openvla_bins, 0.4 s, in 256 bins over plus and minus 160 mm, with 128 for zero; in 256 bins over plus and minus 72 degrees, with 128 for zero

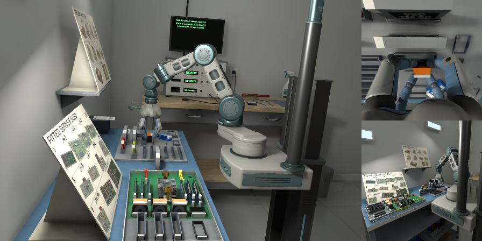R -154 69 1624, -6 97 23, 63 -14 76, 38, tips 0 -29 156, 30 0 157, 0 28 157, -28 0 157. Base. Camera 486, 7 -97 -22

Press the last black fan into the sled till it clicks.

128 121 126 128 128 128 36 128 128 128 128 128 129 128 128 128 128 128 128 128 128 128
